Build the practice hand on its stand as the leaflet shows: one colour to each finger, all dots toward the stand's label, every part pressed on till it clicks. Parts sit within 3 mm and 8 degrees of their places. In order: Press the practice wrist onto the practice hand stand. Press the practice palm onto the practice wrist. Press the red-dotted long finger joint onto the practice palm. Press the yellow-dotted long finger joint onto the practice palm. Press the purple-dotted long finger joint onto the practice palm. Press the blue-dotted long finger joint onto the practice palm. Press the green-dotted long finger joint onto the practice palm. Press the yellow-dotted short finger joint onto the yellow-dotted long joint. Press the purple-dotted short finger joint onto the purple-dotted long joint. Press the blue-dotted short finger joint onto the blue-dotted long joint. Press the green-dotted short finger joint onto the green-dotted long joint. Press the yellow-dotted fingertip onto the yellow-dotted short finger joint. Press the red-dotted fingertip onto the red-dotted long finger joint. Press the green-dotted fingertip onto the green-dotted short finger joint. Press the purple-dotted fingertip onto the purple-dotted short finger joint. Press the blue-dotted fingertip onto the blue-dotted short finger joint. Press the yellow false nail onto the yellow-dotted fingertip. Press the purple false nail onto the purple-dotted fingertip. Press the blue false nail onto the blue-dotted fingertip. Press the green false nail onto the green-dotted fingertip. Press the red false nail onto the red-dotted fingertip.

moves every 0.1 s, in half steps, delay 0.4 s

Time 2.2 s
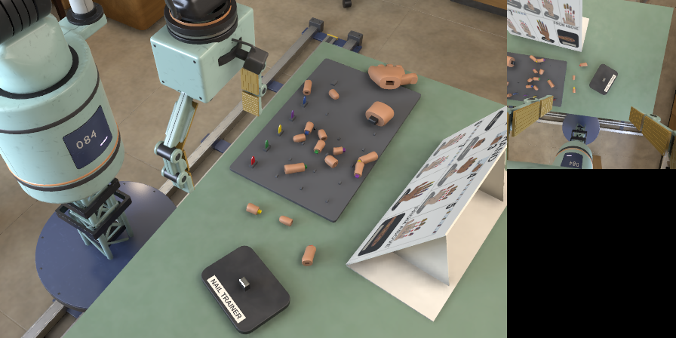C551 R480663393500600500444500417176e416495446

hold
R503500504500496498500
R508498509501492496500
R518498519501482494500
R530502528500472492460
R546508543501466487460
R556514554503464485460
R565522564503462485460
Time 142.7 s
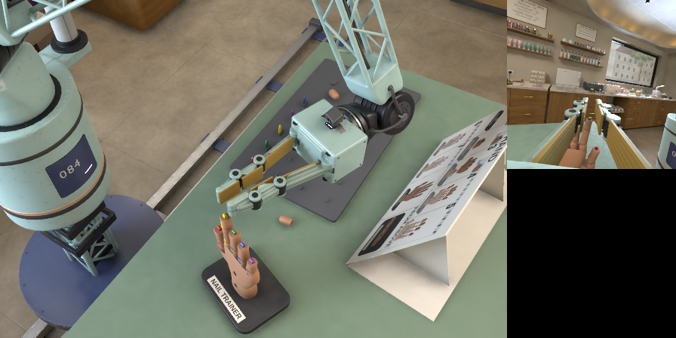C551 R486680382420502440440495580020e499573444

R529506531530474508500
R531508532530476508503
R534510534530476508500
R536510535532476508500
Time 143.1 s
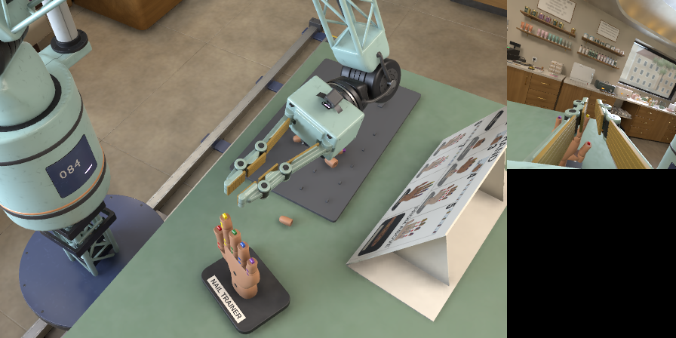C551 R490680387431509428429475566020e496565455

R537512539532476508500
R539516541532476508500
R542518542532474508500
R542518544532474506500
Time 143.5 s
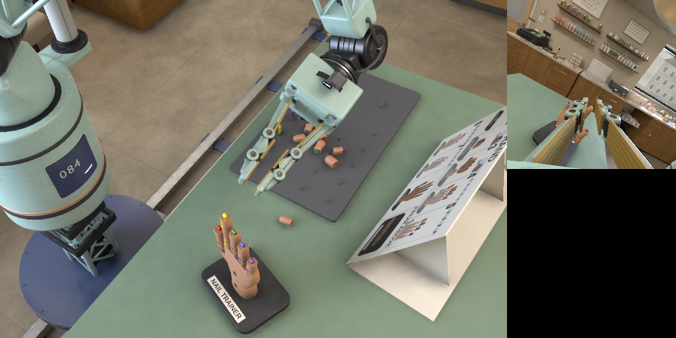C551 R496682394444521420421458545023e491558464

R540520547532476506500
R542522546532476508500
R544522546532476508500
R545524548532474508500
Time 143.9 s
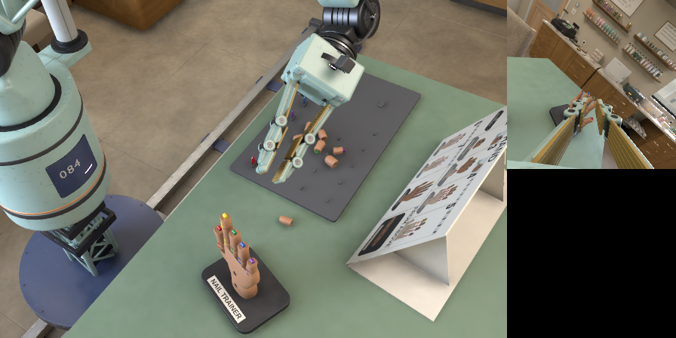C551 R505685402457535417419445519023e485551472

R545526548532474508500
R545526550532474508500
R545528548534476507500
R545530548534476507500
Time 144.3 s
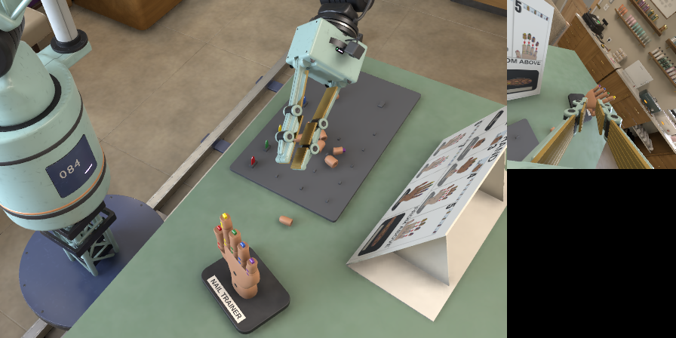C551 R514690412468550419422438493023e480545477

R542530546534476507500
R543530548534474507500
R542530546534474507500
R540532545534476505500
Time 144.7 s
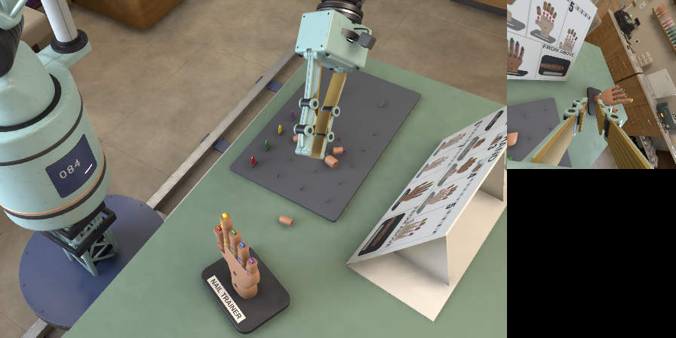C551 R523695423478564427430437466023e477542479

R540534543534476505500
R538534543534474507500
R537534541534474507500
R534534538534476507500
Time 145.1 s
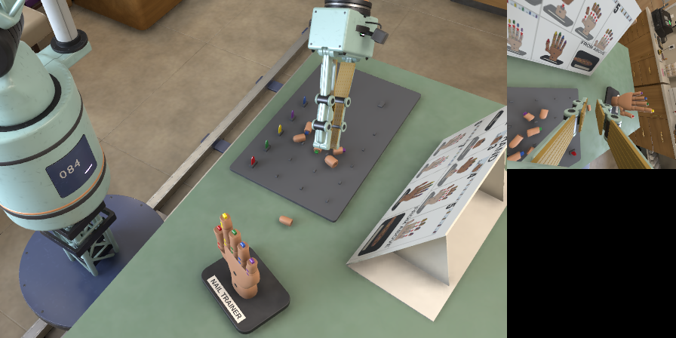C551 R532702433485577439443442442023e475541478

R532534536534476507500
R528536535534476507500
R527536531534476507500
R524536528534476507500
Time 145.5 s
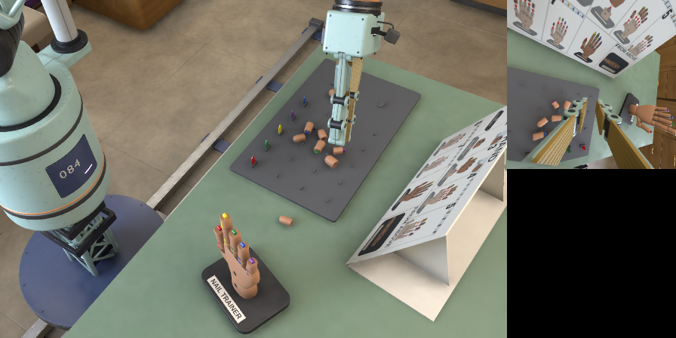C551 R539709442489588454459454422023e476541475

R522536526534476507500
R517534523535476509500
R512534518533476509500
R509530514530478506500
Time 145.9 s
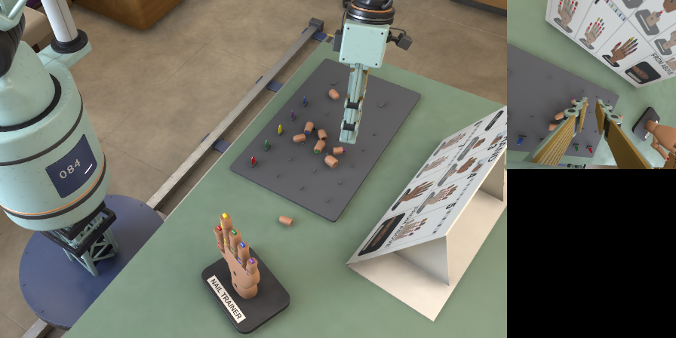C551 R545716449489595472476470408023e480545470

R506522509521486504500
R503510505515494501500
R500506502508498500500
R500506500506498501500
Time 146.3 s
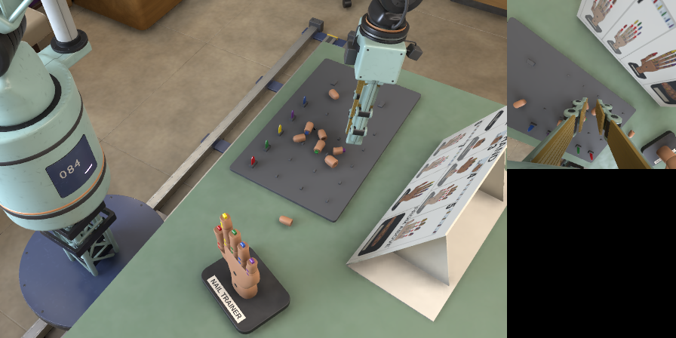C551 R549723454485598490495489401023e485550464

hold
R500504500502498500500
hold
R500502500502500500500
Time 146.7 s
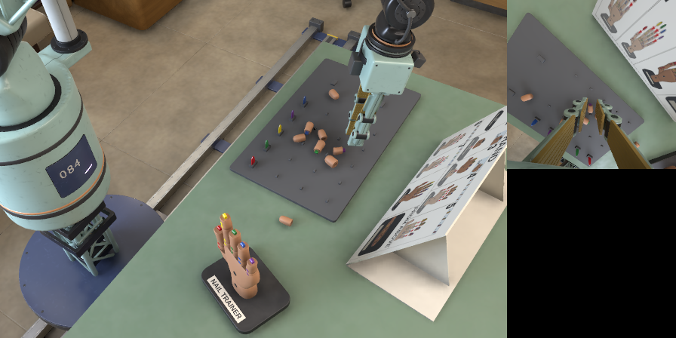C551 R549725455484599498501498400023e486552461

hold
hold
R498516502500500502497
R494532501
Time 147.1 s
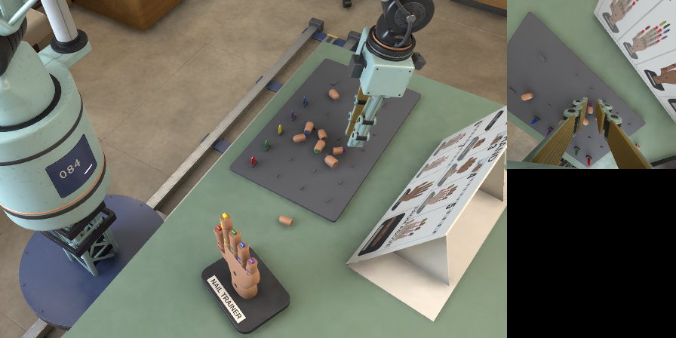C551 R549726455484599499502499400023e486552461

R494542501
R494532499
R496524501
R498516500
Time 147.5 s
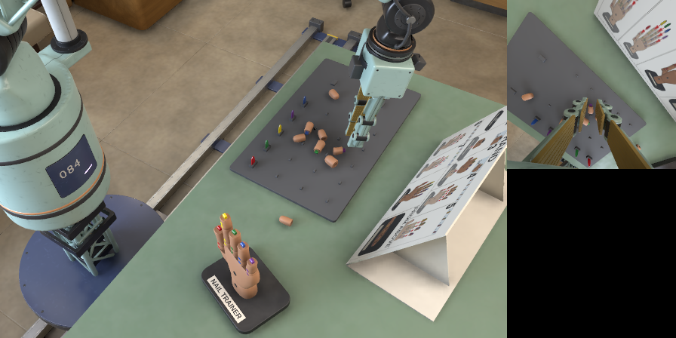C551 R549728455483599500502500400020e488555460

R498508500
hold
R498502500
R500502500
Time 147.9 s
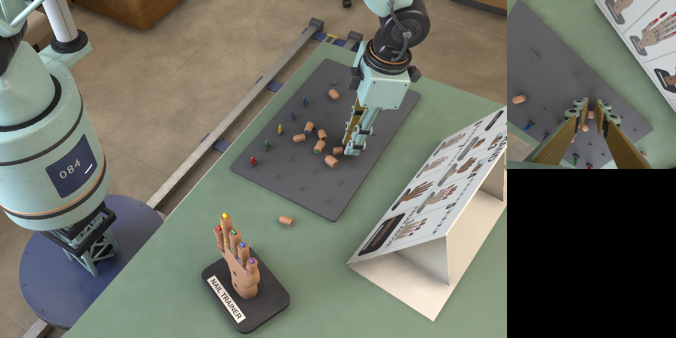C551 R548734455483599500502500400020e491558460

hold
R500500500500500500480
hold
R500500500
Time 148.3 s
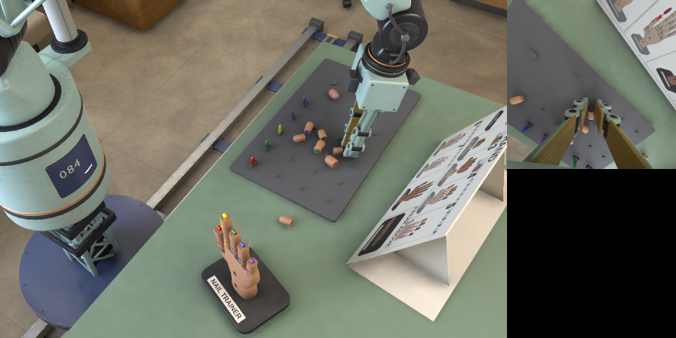C551 R548735455483599500502500400020e491558460

hold
hold
hold
hold
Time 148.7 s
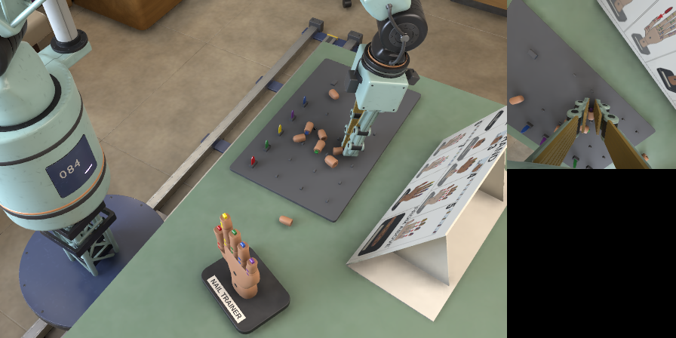C551 R548735455483599500502500400007e491558460

hold
R500492500500502500500
R500480498498502500500
R497462495493508497500
R494448489487514497500
R490440484478520494500
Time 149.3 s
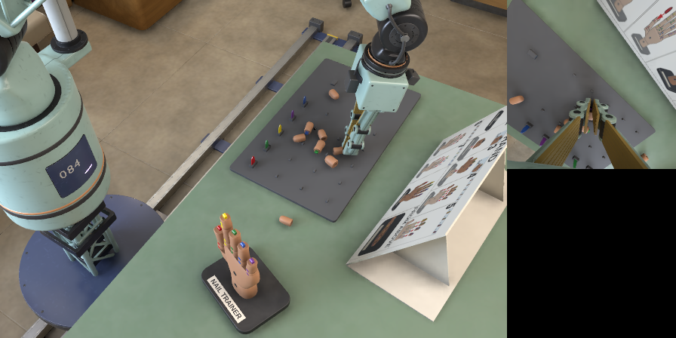C551 R548735455483599500501500400006e491558460

R487438478472524494500
R484440473470526494500
R481440467468528494500
R480444463468528494500
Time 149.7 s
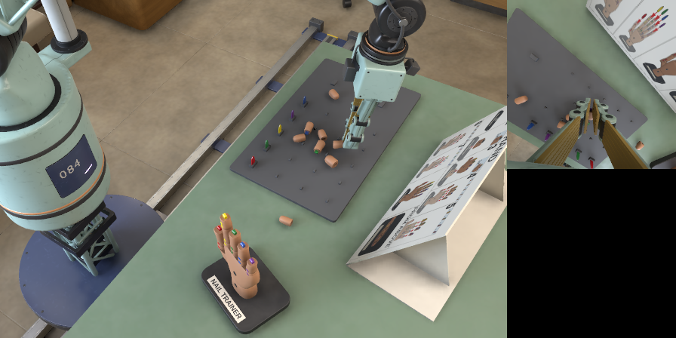C551 R547725453486599493492492401006e484550462

R479446459468528492500
R474448454468526492500
R474450452468526494500
R473452450466528495500
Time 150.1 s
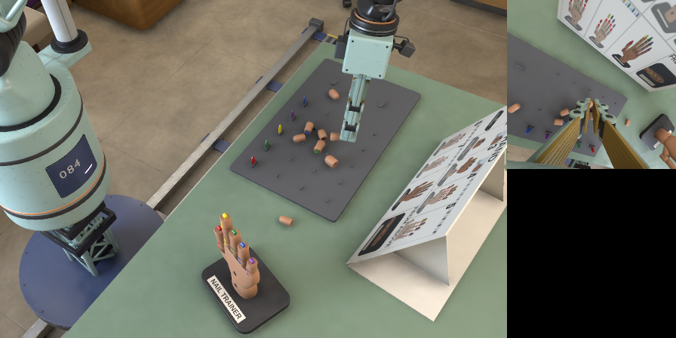C551 R543713447489597477472475408006e476541467

R470456447466528495500
R468458445466528493500
R468460443468528492500
R467464441468528494500
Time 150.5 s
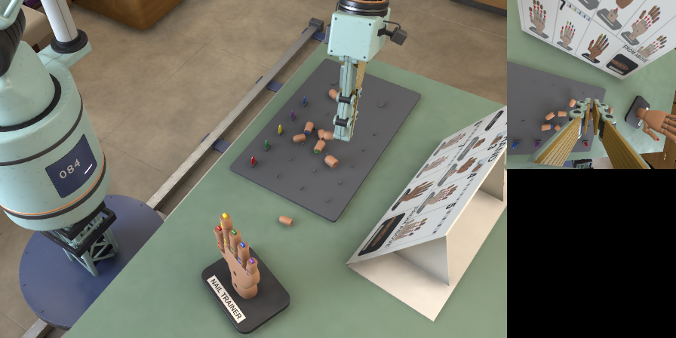C551 R538702437489591460453460422006e470536470

R464466438466528495500
R464468438466528495500
R464470438466528493500
R464474436468528492500
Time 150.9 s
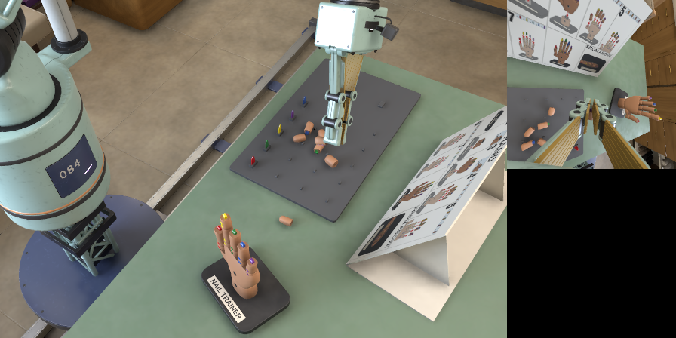C551 R531694426485582445436450442006e468534470

R464476436468528492500
R464478436468528494500
R464480438468530494500
R464484438466530495500
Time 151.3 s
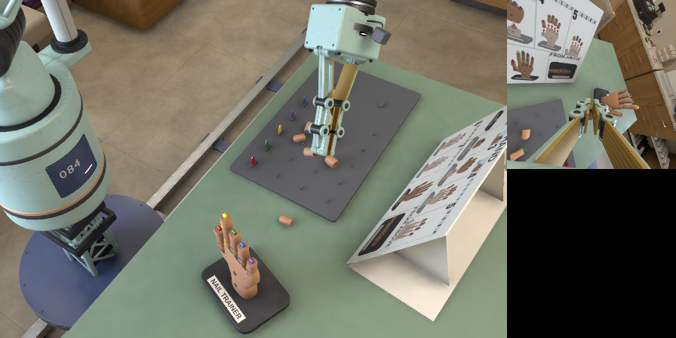C551 R524687413478571433423445467006e470535469

R464488438466528495500
R465490440466526495500
R465492440468528492500
R467494441468528492500
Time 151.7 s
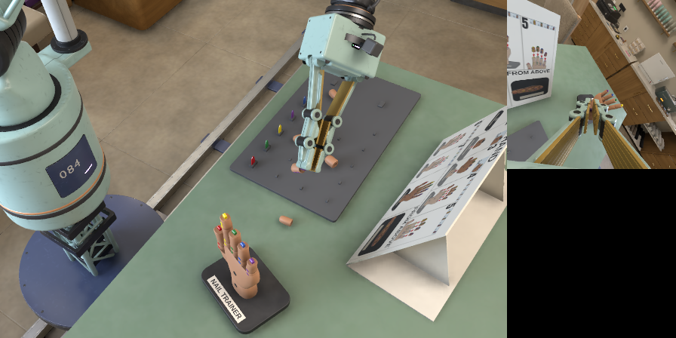C551 R516683400466558426416446495006e474539465

R468498445470528494500
R468500447468526494500
R469504449468528492500
R472506453468528492500
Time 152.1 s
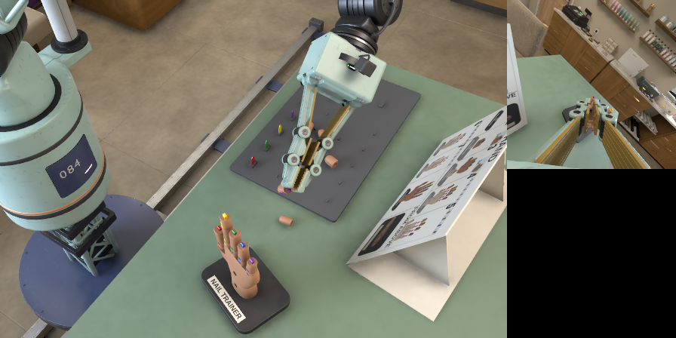C551 R509681388454545423415453523006e481546458

R474510456470528494500
R475512458470526494500
R477514460470526494500
R478516466470526494500
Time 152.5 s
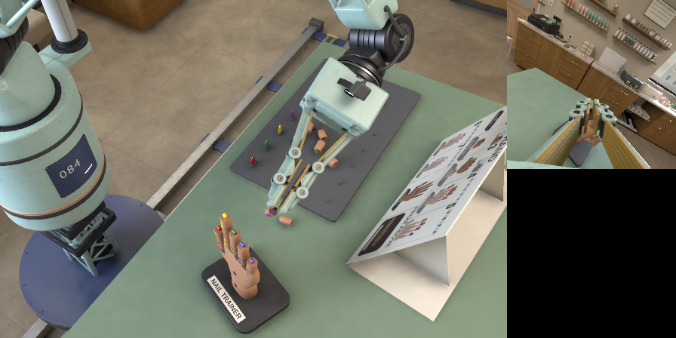C551 R503681377441533426420466549006e488556450

R482520471470526494500
R482524475470526492500
R487524478472524494500
R491518486481518496500
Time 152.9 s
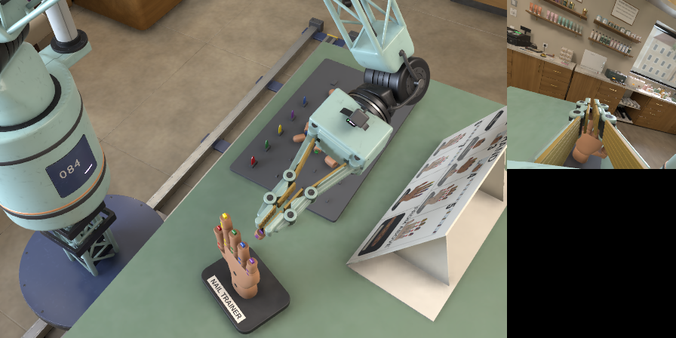C551 R499684369429522433430482569006e495567439

R496510493489508498500
R496504499496502499500
hold
hold
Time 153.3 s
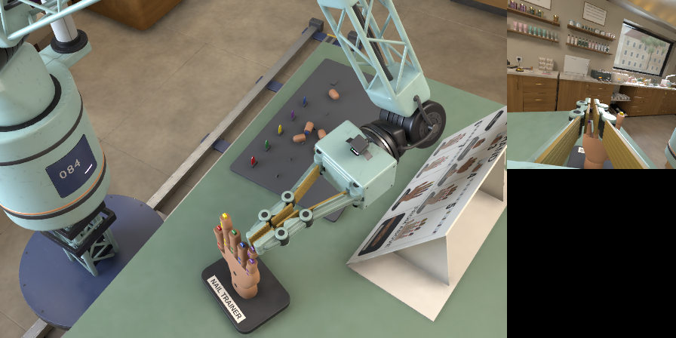C551 R496688365419514444443499582006e500579430

hold
hold
hold
hold
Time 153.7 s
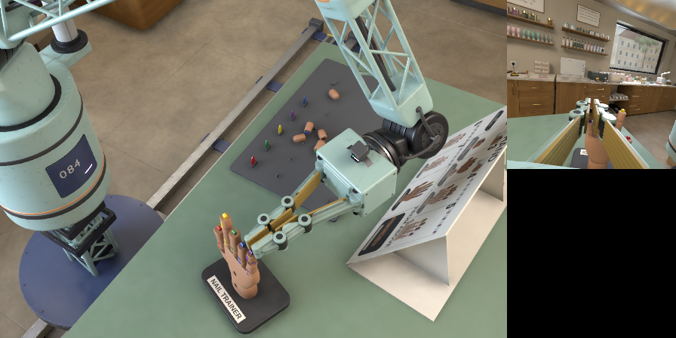C551 R496689365418513444444501583006e500580430

R500500498500502500500
hold
R500502498
hold
R500506500
R500508500
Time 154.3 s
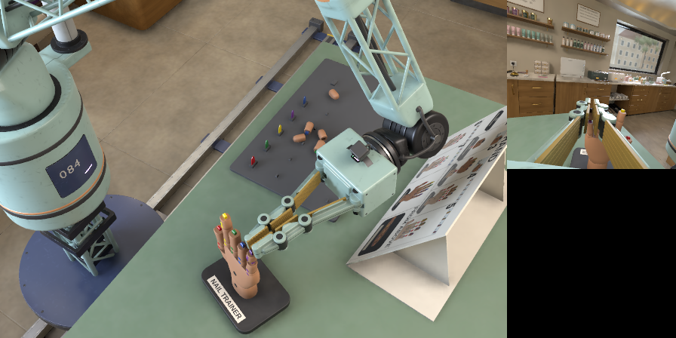C551 R495689365418514445444501583006e500580429

R500512500
R500512500
R500514500
R498518498
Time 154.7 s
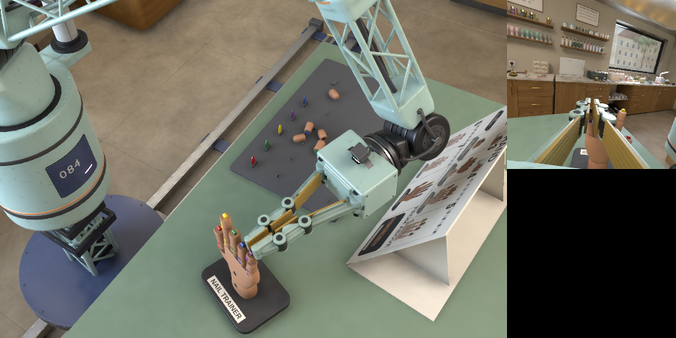C551 R495690365418514445444501583006e501581429

R498518498
R498518498
R498516498
R500500500502500498500
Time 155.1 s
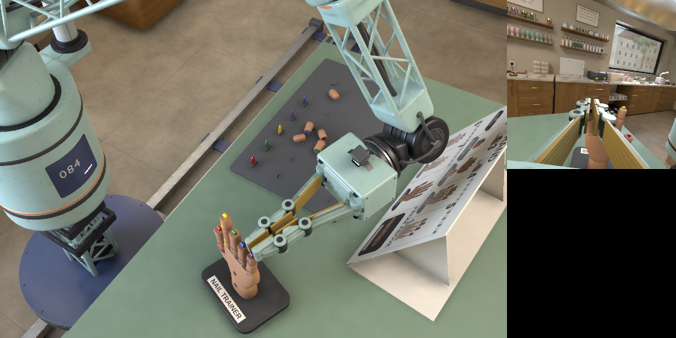C551 R496691365418513445444501583006e502583429

hold
hold
hold
hold
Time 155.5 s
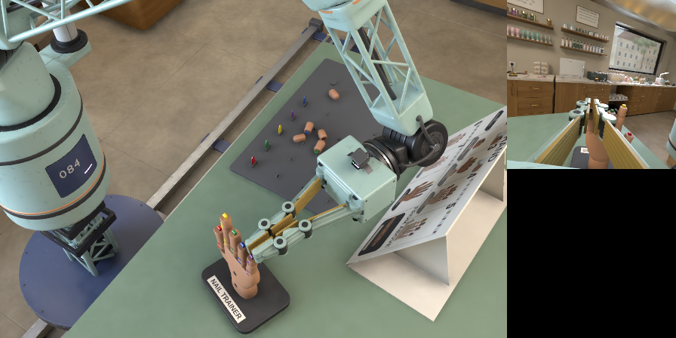C551 R496692364418512445444501583006e502584429

hold
R500500500502500498510
R500500500502500498508
hold
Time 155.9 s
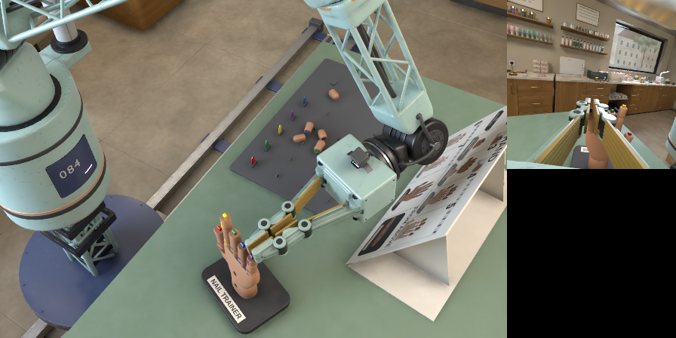C551 R495692365418513445444501583006e501583429

hold
hold
hold
R500492500
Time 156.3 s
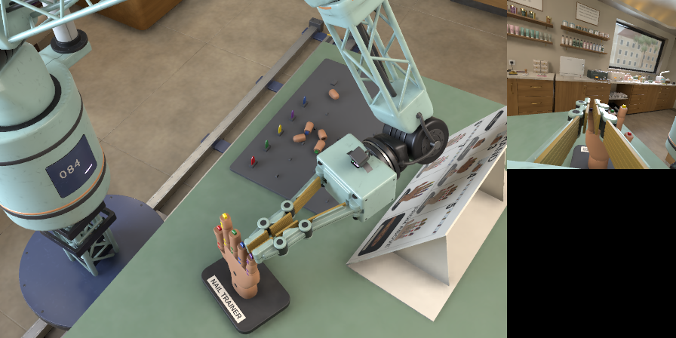C551 R495692365418514445444501583015e501582429

R500484500
R500470502502500500500
R501464506505498497500
R504468520512496489500
R509478535517492484500
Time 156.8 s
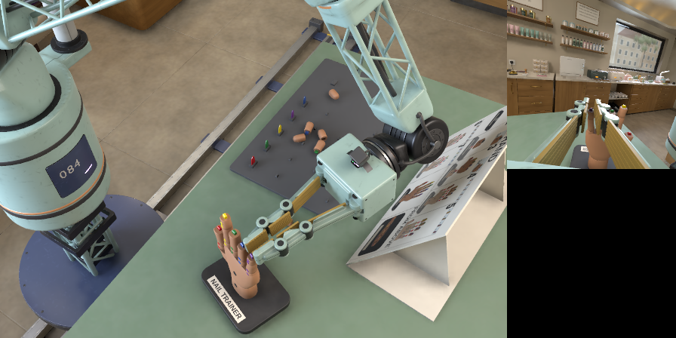C551 R496691365418514445444501583015e501581429

R515492554523490481500
R521502571528490478515
R524510585530490475500
R526514595532490475500
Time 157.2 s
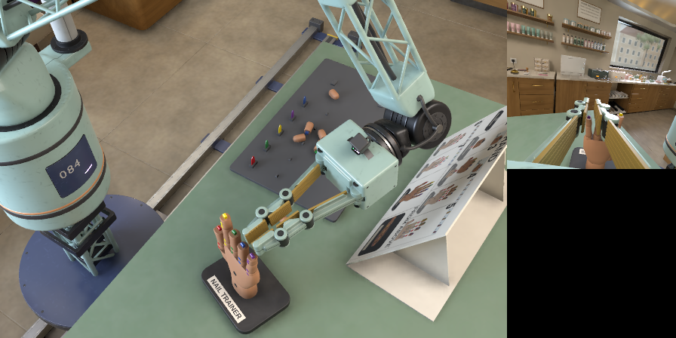C551 R496685367420521444443499582015e495570434

R528518602530490475500
R530522604530490475500
R530526606528492478500
R530528606528492478500
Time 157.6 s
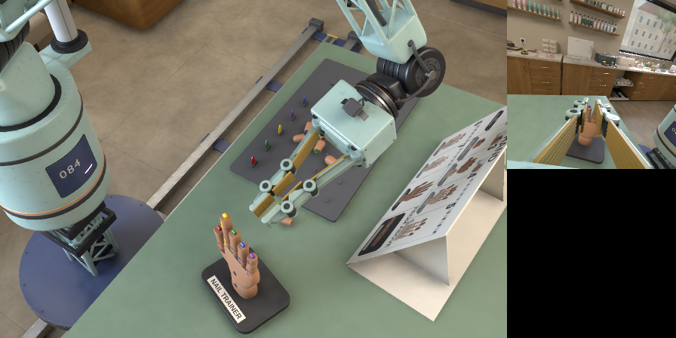C551 R500686382429542443435494576029e487556446

R530530606528494478500
R529530606528494478500
R530532604528494480500
R528534604528492480500
